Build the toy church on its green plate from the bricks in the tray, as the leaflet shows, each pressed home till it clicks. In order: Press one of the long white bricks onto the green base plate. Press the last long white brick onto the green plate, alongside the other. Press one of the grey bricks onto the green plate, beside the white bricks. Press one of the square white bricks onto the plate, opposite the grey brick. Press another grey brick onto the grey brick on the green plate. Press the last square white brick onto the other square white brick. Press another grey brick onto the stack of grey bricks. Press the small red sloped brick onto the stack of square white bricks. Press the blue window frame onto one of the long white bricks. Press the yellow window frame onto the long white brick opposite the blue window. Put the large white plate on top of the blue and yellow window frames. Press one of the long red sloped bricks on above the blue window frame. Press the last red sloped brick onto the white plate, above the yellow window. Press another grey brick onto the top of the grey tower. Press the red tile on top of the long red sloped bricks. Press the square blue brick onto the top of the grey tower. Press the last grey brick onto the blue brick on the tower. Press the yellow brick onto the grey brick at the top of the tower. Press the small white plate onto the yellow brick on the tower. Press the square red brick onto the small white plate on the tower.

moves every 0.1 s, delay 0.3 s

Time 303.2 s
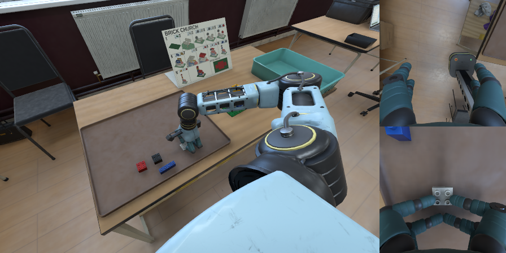C549 R497635344500600500444500583020t519482608i519518608m481507608r481494608e570561336 L376557237500600500572500569112t519566631i519434631m481434631r481566631e393527167 E456550

R500489500r500505497
R500488499i500493497
R500486499
R501486499
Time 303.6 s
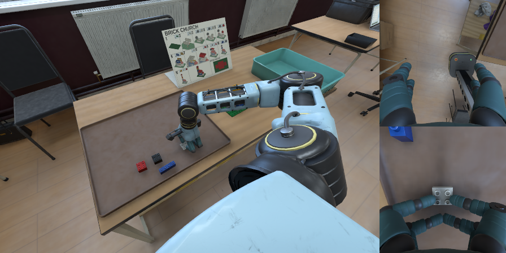C549 R497634343500600500444500583020t519482608i519518608m481506608r481494607e571560336 L376557237500600500572500569112t519566631i519434631m481434631r481566631e393527166 E456550

R501485500
R501488500
hold
R500497499
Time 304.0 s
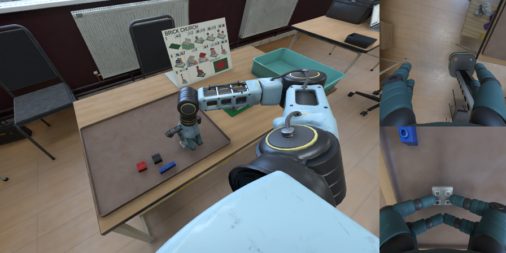C549 R497629343500600500444500583020t519482608i519518609m481506608r481494607e571559336 L376557237500600500572500569112t519566631i519434631m481434631r481566631e393527166 E456550

hold
R500499499
hold
R501498500
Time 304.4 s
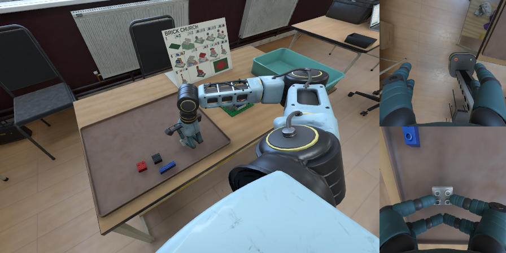C549 R497627343500600500444500583020t519482608i519518609m481506608r481494607e572558336 L376557237500600500572500569112t519566631i519434631m481434631r481566631e393527166 E456550

R503491501
R506482505
R516477515
R527477526
R537477536
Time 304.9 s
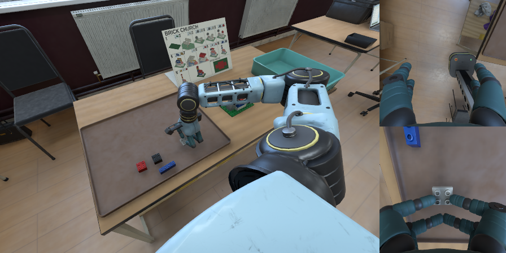C549 R497625344500600500444500583020t519482608i519518609m481506608r481494607e572558335 L377557237500600500572500569112t519566631i519434631m481434631r481566631e393527166 E456550

R542477541501500500500
R544476544
R545476544501501500500
R545476545501501500500
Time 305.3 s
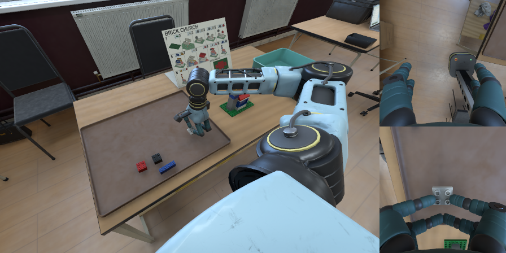C549 R508616355500600500444500583020t519482608i519518609m481506608r481494607e580550331 L376557237500600500572500569112t519566631i519434631m481434631r481566631e393527166 E456550

R546476545
R546476545501500500500
R546476544t500504498i500493495m500495497
R546476544502501500500
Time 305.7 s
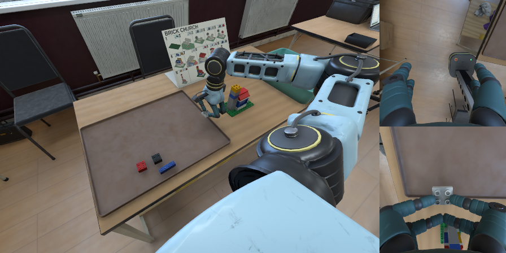C549 R521609368499600501444499583020t519482608i519518609m481506608r481494607e585545326 L376557237500600500572500569112t519566631i519434631m481434631r481566631e393527167 E456550

R545476544502501500500
R544477542
R541479540
R536488535
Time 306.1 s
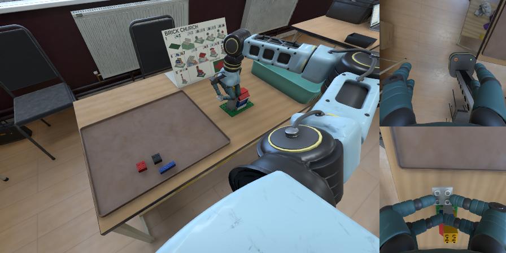C549 R537601384499600502445498583020t519482609i519518609m481506608r481494608e587543324 L376557237500600500572500569112t519566631i519434631m481434631r481566631e392527166 E456550

R529497529
R519506519
R510512509
R504510503
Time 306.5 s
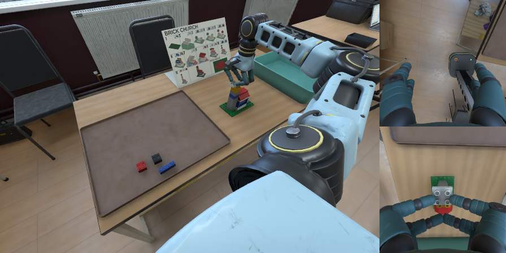C549 R550595397498600502445497583020t519482609i519518609m481506608r481494608e584545326 L376557237500600500572500569112t519566631i519434631m481434631r481566631e392527166 E456550

R501506500
R500501499501500500500
hold
hold
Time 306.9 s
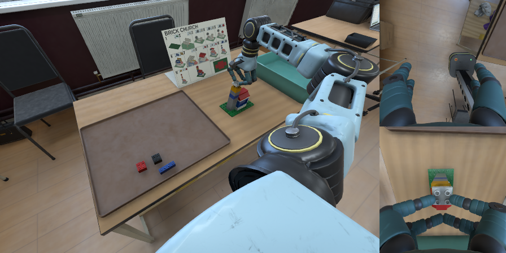C549 R554598401499600502445497584020t519482609i519518609m481506608r481494608e582546328 L376557237500600500572500569112t519566631i519434631m481434631r481566631e392527166 E456550

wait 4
R500499498
hold
hold
hold
R501500498499500500500
R501500496499499501500
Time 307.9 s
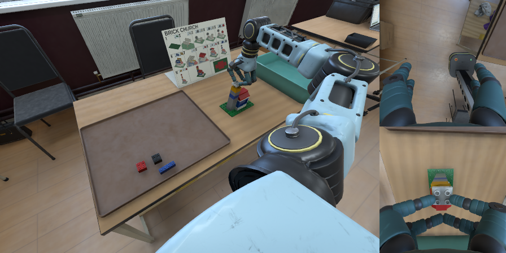C549 R554599401499600503445497583020t519482609i519518609m481506608r481494608e583546328 L376557237500600500572500569112t519566631i519434631m481434631r481566631e392527166 E456550

hold
hold
hold
hold
R501501499499500500500
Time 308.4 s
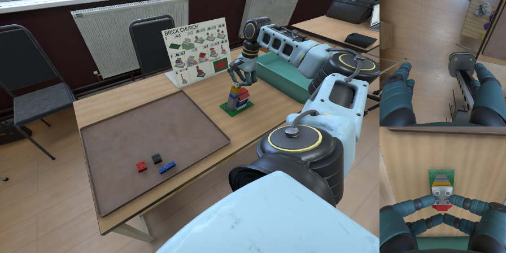C549 R554599400498600502444497583020t519482609i519518609m481506608r481494608e583546328 L376557237500600500572500569112t519566631i519434631m481434631r481566631e392527166 E456550

R501501499499500499500
R501502499
hold
R501502499
hold
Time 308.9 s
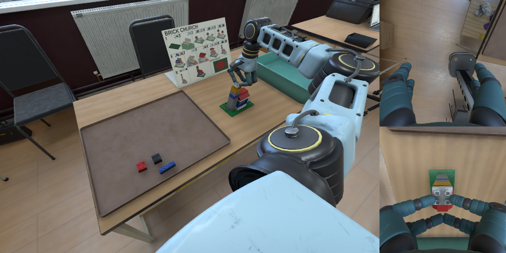C549 R554599400498600501444498583020t519482609i519518609m481506608r481494608e583546328 L376557237500600500572500569112t519566631i519434631m481434631r481566631e392527166 E456550

R500501499
hold
hold
R500502499
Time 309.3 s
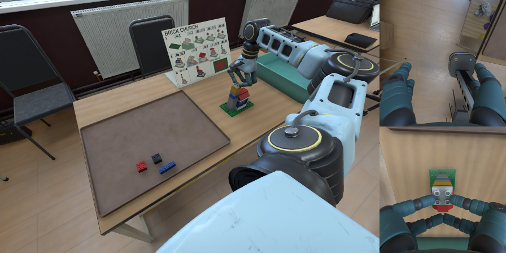C549 R555600400498600501444498583020t519482609i519518609m481506608r481494608e583546328 L376557237500600500572500569112t519566631i519434631m481434631r481566631e392527166 E456550

R500505499
R500507499
R501508499
R501509499
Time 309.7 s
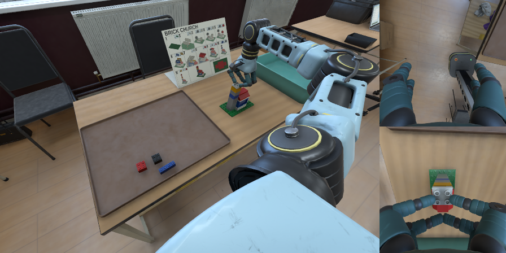C549 R554600400498600501444498583020t519482609i519518608m481506608r481494608e583546328 L376557237500600500572500569112t519566631i519434631m481434631r481566631e392527167 E456550

R501509499
R501509499
hold
hold
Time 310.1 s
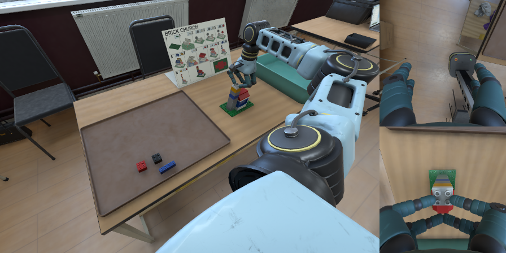C549 R555601401498600501444498583020t519482608i519518608m481506608r481494608e583546329 L376557237500600500572500569112t519566631i519434631m481434631r481566631e393527167 E456550

hold
R500504500t500502499i500496499m500498498r500502498
R500501500t500499500i500499500m500499500r500499500
R501499500t500498500i500502500m500502500r500498500
R501497500t500496500i500504501m500504500r500496500
R501496499t500492504i500509505m500516500r500485500
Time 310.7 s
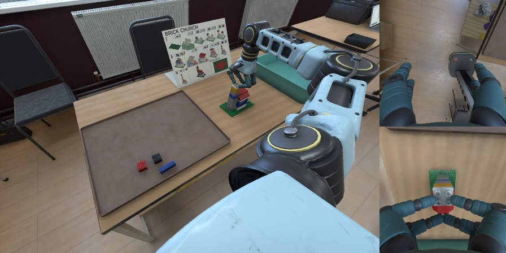C549 R555601401498600501444498583020t519482607i519519607m481506608r481494608e583547329 L376557237500600500572500569112t519566631i519434631m481434631r481566631e393527167 E456550

Rt500492505m500518502r500483502
Rt500496502i500504502r500486502
R500498498r500492502
R500493499
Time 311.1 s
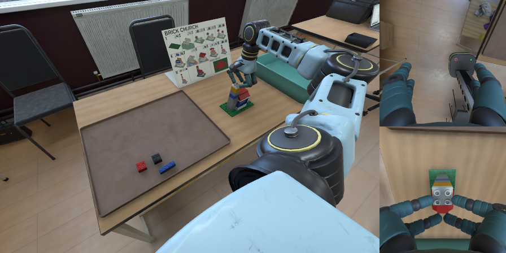C549 R555601400498600501444498583028t519478608i519522608m481511608r481489608e583546328 L376557237500600500572500569112t519566631i519434631m481434631r481566631e392527166 E456550

R500487499
R500481499
R500478499
R500483499
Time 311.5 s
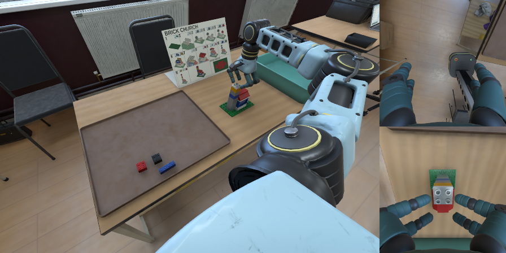C549 R555600400499600501444498583036t519474610i519526611m481525610r481475610e583546328 L376557237500600500572500569112t519566631i519434631m481434631r481566631e392527166 E456550

hold
hold
hold
hold
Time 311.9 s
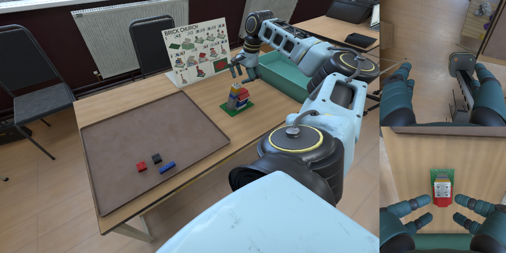C549 R555594400498600501444498583036t519474610i519526610m481525610r481474611e582546328 L376557237500600500572500569112t519566631i519434631m481434631r481566631e392527166 E456550

Rt500498503i500502503m500502503r500498503
Rt500489512i500510512m500511512r500489512
Rt500476519i500525519m500525519r500475519
Rt500469517i500533517m500534517r500466517
Rt500475509i500529510m500529510r500471510
Ri500518503r500482503
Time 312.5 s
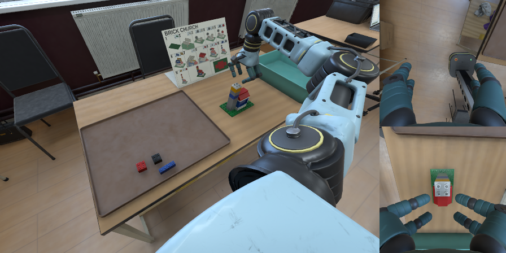C549 R554593400499600501444498583048t519467618i519532618m481531617r481468618e582546328 L376557237500600500572500569112t519566631i519434631m481434631r481566631e392527166 E456550

Rt500492500m500508500r500492500
Ri500503500
Rm500502500
R499494498t500512500i500488500m500487500r500512500
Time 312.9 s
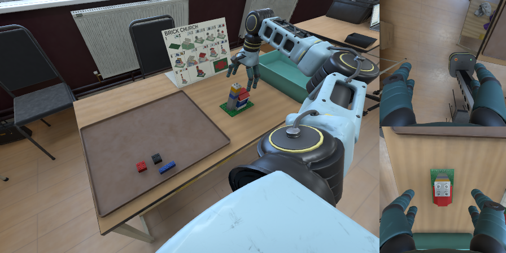C549 R554593400499600501444498583110t519438631i519564631m481564631r481436631e582546328 L376557237500600500572500569112t519566631i519434631m481434631r481566631e392527166 E456550

R497485496t500512500i500488500m500487500r500512500
R488484489t500511500i500489500r500511500
R475491478t500510499i500490499m500489499r500510499
R463502468500501500500t500511500i500490500m500488500r500510500
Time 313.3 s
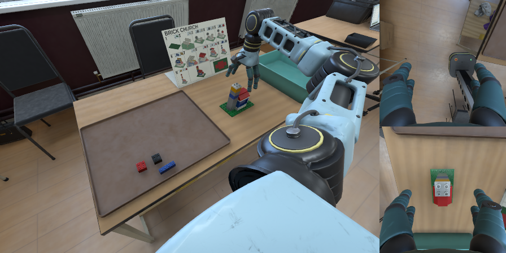C549 R554593400499600501444498583110t519437632i519564632m481563631r481437632e582546328 L376557237500600500572500569112t519566631i519434631m481434631r481566631e392527166 E456550

R455509461499501501500t500511499i500490499m500488500r500511499
R450514457498502501500t500512500i500489500m500487500r500511500
R448515456498502502500t500512500i500489500m500488500r500511500
R448516456t500511500i500488500m500489500r500512500
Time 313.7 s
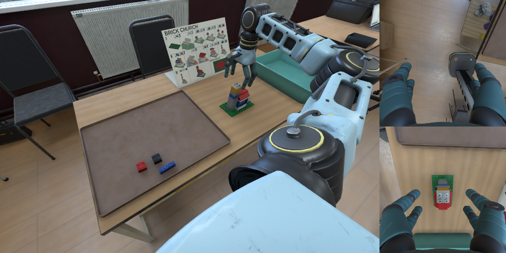C549 R547590395499600502444498583080t519453631i519549631m481548631r481451631e584544327 L376557237500600500572500569112t519566631i519434631m481434631r481566631e392527166 E456550

R448516456498502502500t500505500i500490500m500495500r500505500
R448517456t500503500i500495500m500496500r500505500
R447516455498502502500t500502500i500497500m500496500r500504500
R447516455t500508499i500490498m500488498r500512498
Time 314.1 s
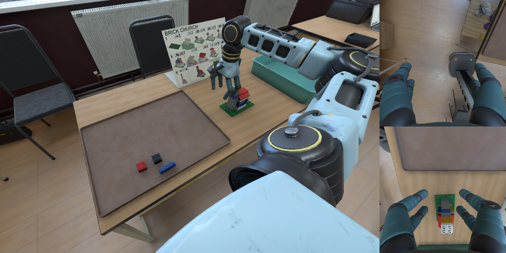C549 R530594381498600501446498584053t519467631i519537631m481534631r481464631e585544326 L376557237500600500572500569112t519566631i519434631m481434631r481566631e392527166 E456550

R447516456498502502500t500503499i500495499m500496499r500504499
R448516456t500498500i500501500m500502500r500499500e475518519
R448516456499502502500i500504501r500496501
R448515457499502502500
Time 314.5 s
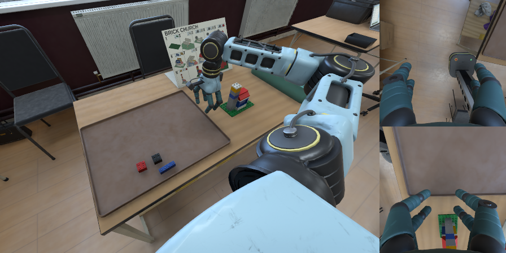C549 R512600366497600500448499585042t519472631i519530631m481528631r481470631e581548330 L376557237500600500572500569112t519566631i519434631m481434631r481566631e393527167 E456550

R448516456
R448516456499502502500
R448516456499502502500
R448516457499502502500
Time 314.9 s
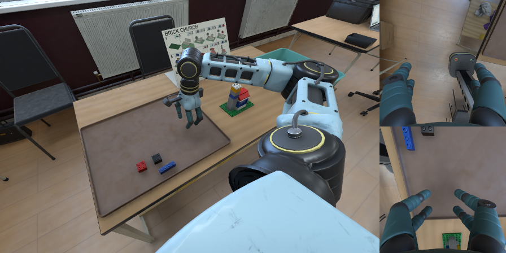C549 R492607350496600498450499587043t519470631i519530631m481529631r481470631e567557338 L376557237500600500572500569112t519566631i519434631m481434631r481566631e393527166 E456550

R449516457499501502500e447523507
R449515457499501502500e446520504
R450515458499501502500e445518500
R454513461
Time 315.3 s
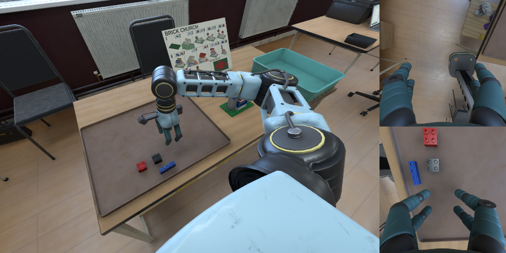C549 R476612337495600498452500588044t519470631i519530631m481529631r481470631e555564341 L377557237500600500572500569112t519566631i519434631m481434631r481566631e393527166 E456550

R459512466500501502500
R468511472
R476510480
R486508487
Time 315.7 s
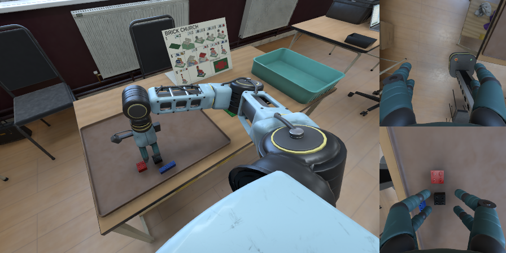C549 R459617323494600497453500588044t519470631i519530631m481529631r481470631e536570342 L377557237500600500572500569112t519566631i519434631m481434631r481566631e393527166 E456550

hold
R498502498
hold
R501500500
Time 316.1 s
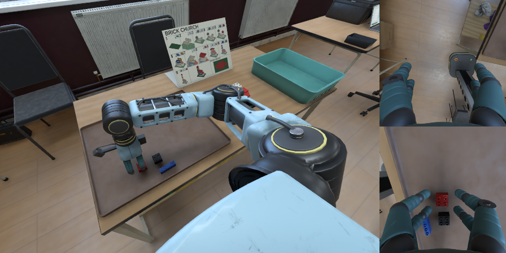C549 R449620316493600497454500589044t519470631i519530631m481529631r481470631e526574340 L377557237500600500572500569112t519566631i519434631m481434631r481566631e393527167 E456550

hold
hold
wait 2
R502500501
hold
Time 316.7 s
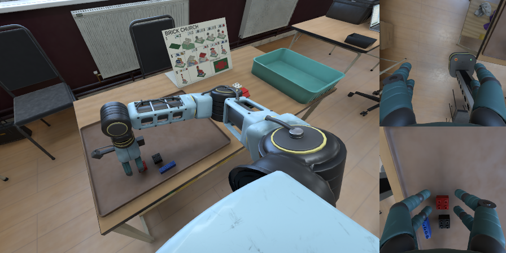C549 R448621315492600497454499589044t519470631i519530631m481529631r481470631e525574340 L377557237500600500572500569112t519566631i519434631m481434631r481566631e393527166 E456550

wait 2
R502505499
R502512499
R502516499
R502516499
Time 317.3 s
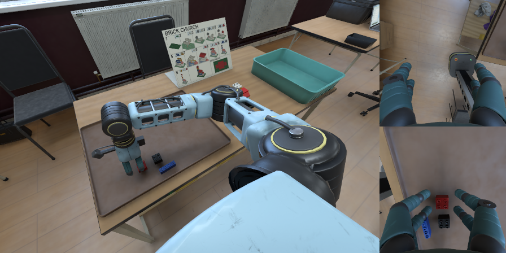C549 R448621315492600497454499589044t519470631i519530631m481529631r481470631e525574340 L377557237500600500572500569112t519566631i519434631m481434631r481566631e393527166 E456550

R502513499500500500500
R502510499
R501506500
hold
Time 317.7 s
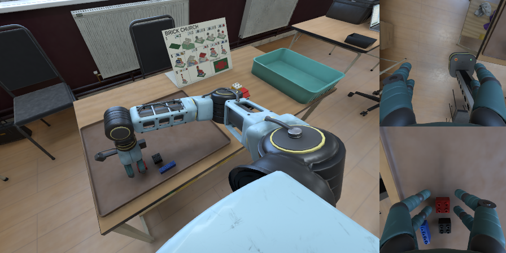C549 R449626315493600497454499589044t519470631i519530631m481529631r481470631e526576339 L377557237500600500572500569112t519566631i519434631m481434631r481566631e393527166 E456550

hold
hold
Rt500506500i500494500m500494500r500506500
Rt500503500i500495499m500496500r500505499
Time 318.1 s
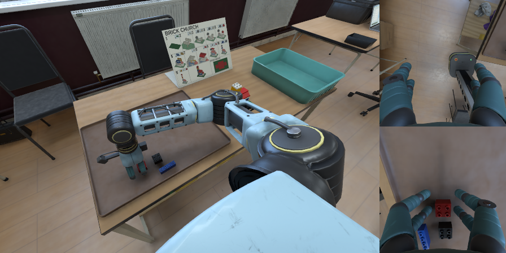C549 R449628315493600497454500589044t519470631i519530631m481529631r481470631e526577339 L377557237500600500572500569112t519566631i519434631m481434631r481566631e393527166 E456550

Rt500513497i500478494m500479495r500521494
Rt500505500i500495500m500495500r500505500
Ri500497501m500500501r500498501
Rt500499501i500501501m500498500r500502500
Rt500512496i500481492m500478492r500522492
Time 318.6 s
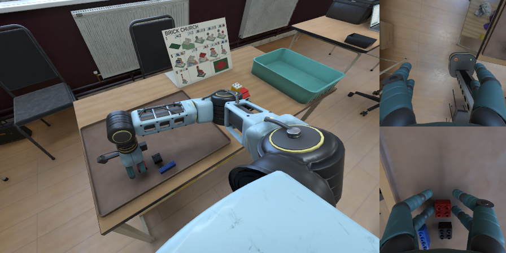C549 R449628315493600497454500589031t519475630i519522630m481523630r481477630e526577339 L377557237500600500572500569112t519566631i519434631m481434631r481566631e393527166 E456550

Rt500523489i500466480m500463480r500537481
Rt500524488i500466478m500460476r500540477
Rt500510495i500485491m500466482r500534482
R501498500t500489505i500519508m500499501r500502501
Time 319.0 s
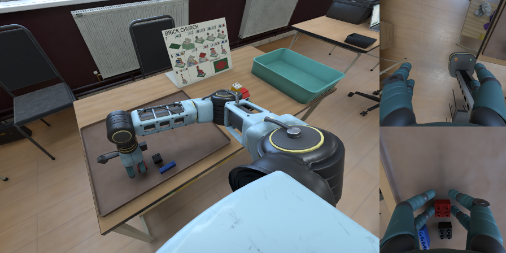C549 R449628315493600497454500589017t519481630i519515629m481521631r481478630e526577339 L377557237500600500572500569112t519566631i519434631m481434631r481566631e393527166 E456550

R501493500r500503501
R501486500m500498501
R501479500t500496502i500509503m500496500r500505500
R502476499m500495500
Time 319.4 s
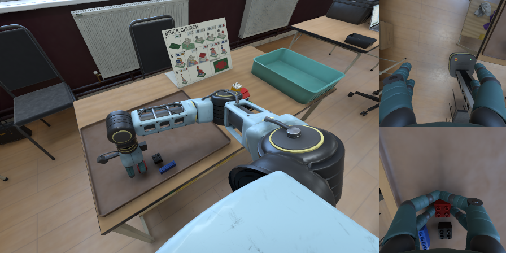C549 R449628315493600497454500589003t519487628i519506626m481522631r481478631e526577339 L377557237500600500572500569112t519566631i519434631m481434631r481566631e393527166 E456550

R502481499m500494499r500506499
Rt500501500i500500501m500493499
R501496500m500493498r500507498
Rm500492498
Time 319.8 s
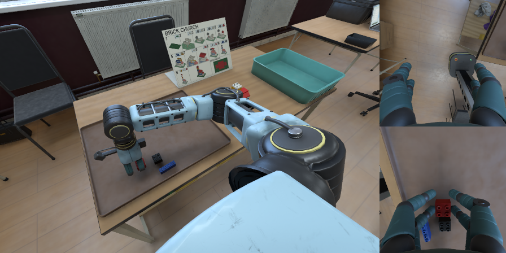C549 R449623315492600497454499589023t519480631i519519631m481523632r481478632e526575339 L377557237500600500572500569112t519566631i519434631m481434631r481566631e393527166 E456550

Rm500492497r500508498
Rm500491497
R504497503r500509498
R510492507m500490497r500509497
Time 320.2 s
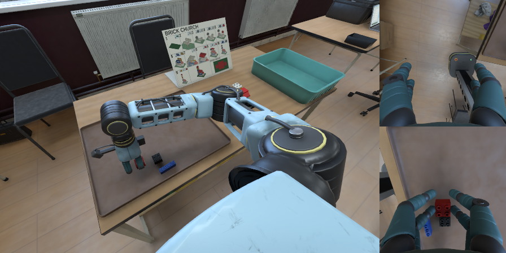C549 R449620315493600497454500589022t519481631i519519632m481522632r481478632e526574340 L377557237500600500572500569112t519566631i519434631m481434631r481566631e393527166 E456550

R520487516r500510497
R532485525m500490496r500510496e535485509
R542483534500499500500m500489496r500511496
R549482539500498500500
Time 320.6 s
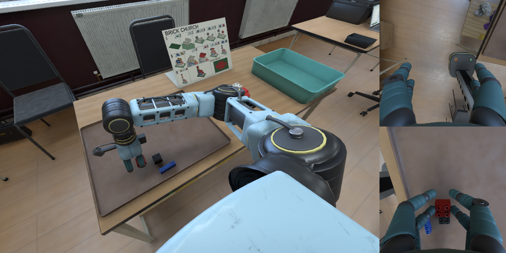C549 R451618316493600497454499589022t519481631i519519632m481522632r481478632e527574340 L377557237500600500572500569112t519566631i519434631m481434631r481566631e393527166 E456550

R553481542m500488496
R554481543500498499500r500512496
R555481544500498499500
R555481544500498499500m500487496r500513496
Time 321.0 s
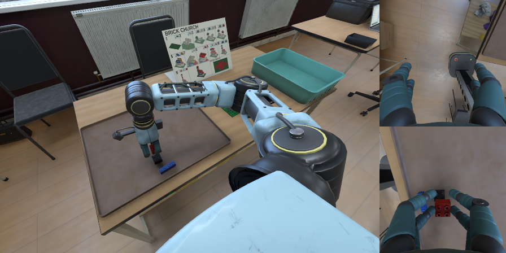C549 R466612329492600497453499588022t519481631i519519632m481521631r481478632e546567343 L377557237500600500572500569112t519566631i519434631m481434631r481566631e393528166 E456550

R555481544501498500500
R554481544501498500500m500486496r500514496
R554481543501498499500
R554480543501498499500r500515495
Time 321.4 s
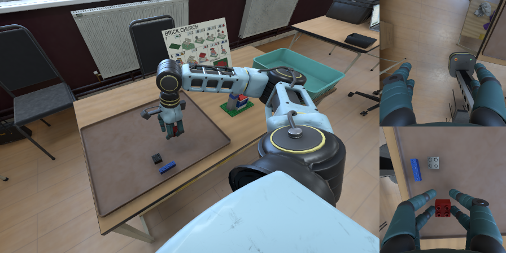C549 R482607342492600496451499587022t519481631i519519632m481521631r481479631e561560340 L377557237500600500572500569112t519566631i519434631m481434631r481566631e393528166 E456550

R554480543501498499500m500485496
R554480543501498500500m500485495
R554481543500498500500m500484495r500516495
R554481543500498500500
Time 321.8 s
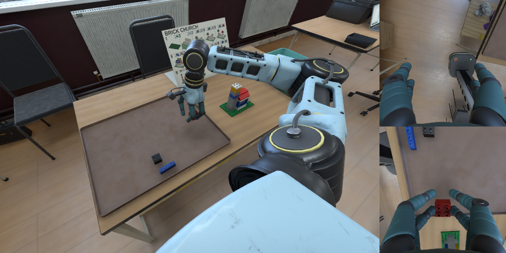C549 R500600357492600497449498586022t519481631i519519632m481521631r481479631e575552334 L376557237500600500572500569112t519566631i519434631m481434631r481566631e393527166 E456550

R554481543501498499500
R554481543501498499500m500483494r500517494
R553481542
R551481541501499499500m500482494r500518494
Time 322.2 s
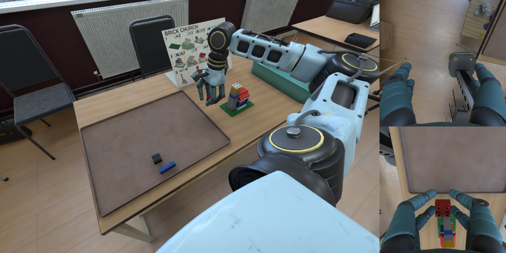C549 R519594372491600497447498584022t519481631i519519632m481521632r481479631e583546328 L376557237500600500572500569112t519566631i519434631m481434631r481566631e392527166 E456550

R547486537501499499500
R540494532
R530504523501499499500m500481494r500519494
R518512514r500519493
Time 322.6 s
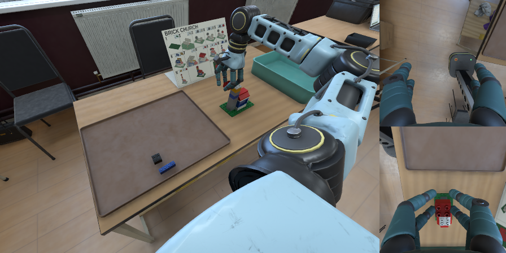C549 R538587389491600497445498583022t519481631i519519632m481521631r481479631e584544327 L376557237500600500572500569112t519566631i519434631m481434631r481566631e392527166 E456550

R508513506m500481493
R503508501m500480493r500520493
hold
Rr500521493
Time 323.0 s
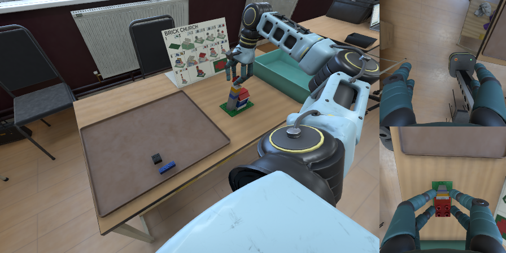C549 R546589395492600497444498583022t519481631i519519632m481521632r481479631e583545328 L376557237500600500572500569112t519566631i519434631m481434631r481566631e392527166 E456550

Rm500479492r500521492
R500500499
hold
Rm500478492r500522492
R499499498
Rm500478491
R499499498m500477491r500523491
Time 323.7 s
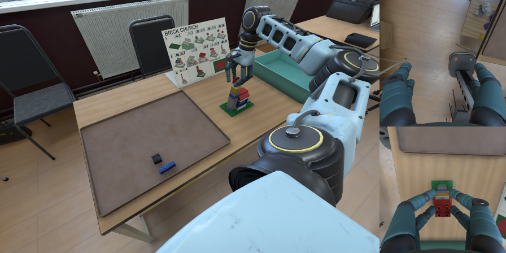C549 R547590395492600497444498583022t519481631i519519632m481521632r481479632e583545328 L376557237500600500572500569112t519566631i519434631m481434631r481566631e392527166 E456550

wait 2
R500501499r500524491
R501502499499501500500m500476490
R501502499r500524490
R501502499
